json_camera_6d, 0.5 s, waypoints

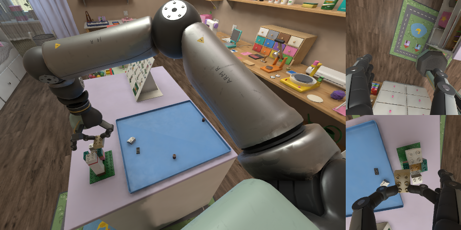R -282 88 537, -1 72 69, -97 16 -18, 17, tips 0 -19 129, 23 80 144, 0 16 130, -23 79 145. L -666 288 192, 0 73 69, 85 -36 38, 126, tips 0 76 145, 23 -74 147, 0 -74 147, -23 -74 147. Base. Head -32 43. Camera 594, 0 -72 -69
{"right": {"position": [-0.282, 0.088, 0.537], "rotation": [0.242, 0.670, -0.701, -0.970, 0.161, -0.181], "gripper": 0.017, "thumb": [0.000, -0.019, 0.129], "index": [0.023, 0.080, 0.144], "middle": [0.000, 0.016, 0.130], "ring": [-0.023, 0.079, 0.145]}, "left": {"position": [-0.666, 0.288, 0.192], "rotation": [-0.523, -0.587, 0.618, 0.853, -0.360, 0.379], "gripper": 0.126, "thumb": [0.000, 0.076, 0.145], "index": [0.023, -0.074, 0.147], "middle": [0.000, -0.074, 0.147], "ring": [-0.023, -0.074, 0.147]}, "base": [0.000, 0.000, 0.000], "head": [-0.550, 0.759]}

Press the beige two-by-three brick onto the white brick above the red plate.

{"right": {"position": [-0.297, 0.130, 0.487], "rotation": [0.390, 0.634, -0.667, -0.921, 0.264, -0.288], "gripper": 0.002, "thumb": [0.000, -0.013, 0.125], "index": [0.023, 0.078, 0.145], "middle": [0.000, 0.006, 0.125], "ring": [-0.023, 0.078, 0.145]}, "left": {"position": [-0.666, 0.288, 0.192], "rotation": [-0.523, -0.588, 0.617, 0.852, -0.359, 0.380], "gripper": 0.126, "thumb": [0.000, 0.076, 0.145], "index": [0.023, -0.074, 0.147], "middle": [0.000, -0.074, 0.147], "ring": [-0.023, -0.074, 0.147]}, "base": [0.000, 0.000, 0.000], "head": [-0.549, 0.759]}
